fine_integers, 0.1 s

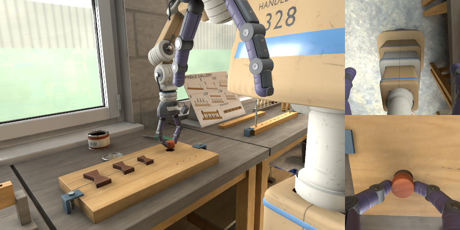R 68 -495 64, 0 0 -100, 98 18 0, 25, tips 0 -21 145, 0 21 146. L 283 -27 315, 0 0 -100, 0 -100 0, 126, tips 0 75 146, 0 -74 147. Base. Camera 480 198 338, -51 -83 -22, -85 53 -4
6825,-49549,6366,20113,24128,39,2521,0,-2086,14519,0,2094,14592,28295,-2689,31546,-31396,5,30,12610,0,7456,14602,0,-7402,14656,0,0,0

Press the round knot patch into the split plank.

6746,-49536,5744,20101,24112,42,1028,0,-90,13671,0,-905,13219,28281,-2672,31550,-31398,6,22,12610,0,7456,14602,0,-7402,14657,-12,9,1
